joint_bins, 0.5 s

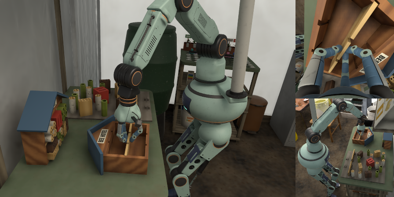R joints -42 45 91 -6 40 54, 386 378 66, -2 0 -100, 99 -13 -2, 7, tips 0 -16 147, 8 6 145, -6 6 146. Torso joints 286. Base. Camera 407 1110 581, -11 -90 -43, -99 9 7

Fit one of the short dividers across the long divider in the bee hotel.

128 128 128 128 128 128 39 128 125 128 133 131 130 121 131 129 128 128 128 128
